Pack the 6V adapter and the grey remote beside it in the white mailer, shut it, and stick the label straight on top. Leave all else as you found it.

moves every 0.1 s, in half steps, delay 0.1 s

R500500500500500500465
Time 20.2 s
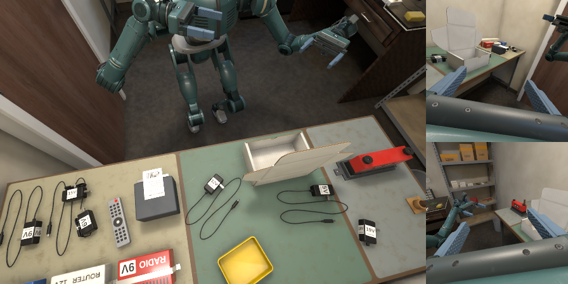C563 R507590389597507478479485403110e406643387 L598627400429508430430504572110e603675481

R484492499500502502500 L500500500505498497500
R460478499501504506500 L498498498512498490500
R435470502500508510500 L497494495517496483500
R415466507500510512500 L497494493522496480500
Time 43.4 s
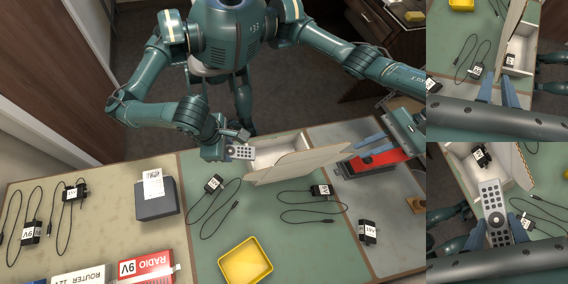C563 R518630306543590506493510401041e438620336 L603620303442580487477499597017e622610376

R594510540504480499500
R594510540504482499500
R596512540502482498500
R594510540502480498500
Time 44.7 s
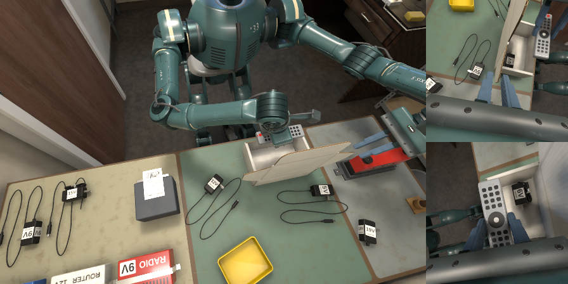C563 R556634322540589521520514403041e471619332 L603620303442580487477499597017e622610376

R504550480504500501500
R504568478504498499500
R505574483504498499500
R502574490
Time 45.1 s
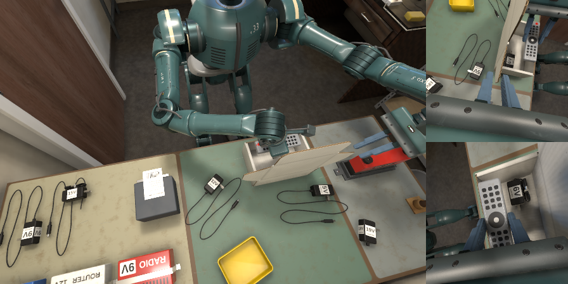C563 R557646318540589524521517404041e471624333 L603620303442580487477499597017e622610376

R500568500
R499556504
R499544504
R499536504
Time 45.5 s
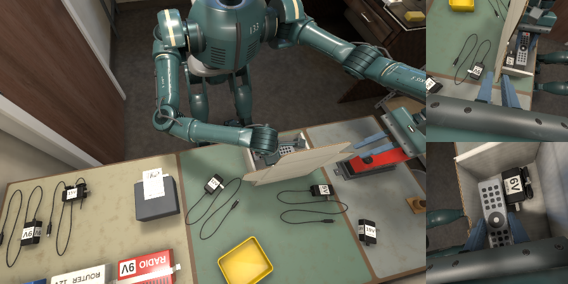C563 R557660318540588524521517404041e470632334 L603620303442580487477499597017e622610376

R499532504500500500510
R500518500500500500508
R500506498
R500500498
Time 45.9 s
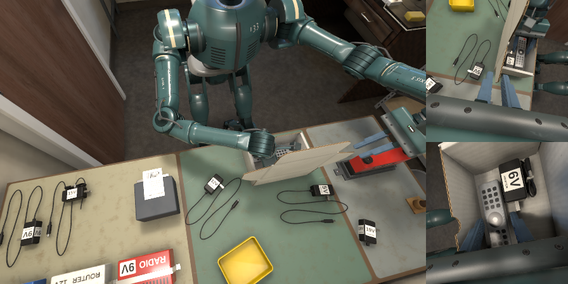C563 R557666319540588524520517404049e469635334 L603620303442580487477499597017e622610376

hold
hold
R500476498 L500500502
R501448496
R500424498 L502500502
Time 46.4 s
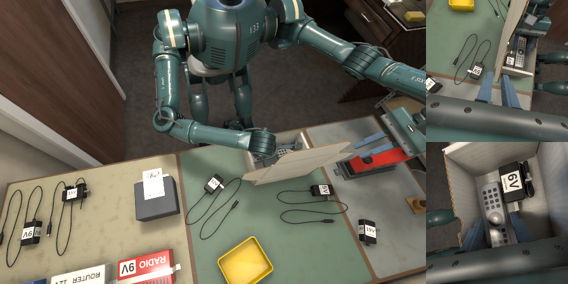C563 R557664318540588524520517404049e469634334 L603620304442580487477499597017e622610376

R500410500500500500468
R492402511
R478404518
R454420496496500497500
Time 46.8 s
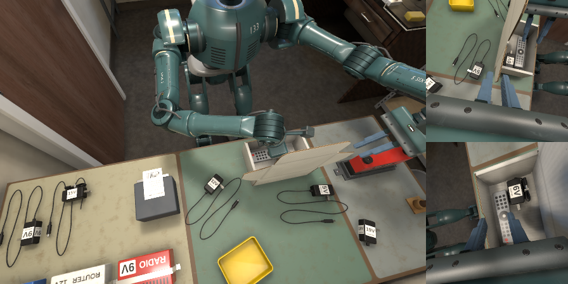C563 R556642319540588524521517404035e471624333 L603620304442580487477499597017e623611376

R432440469495500495500
R421450453493500493500
R418454448493500493500
R418456448493500493500
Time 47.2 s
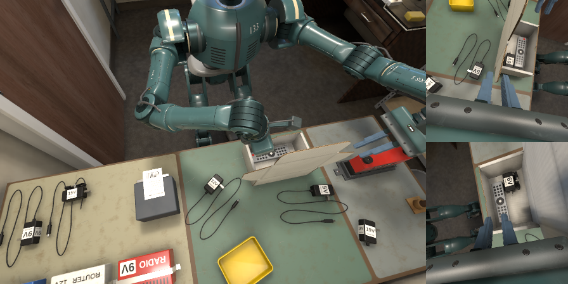C563 R540628313544588520521512403017e461618332 L603620304442580487477499597017e623611376

R421458445494500491500
R435466433494500489500e460472507
R453476422494502487500e483476503
R481494423495504485500e504490499
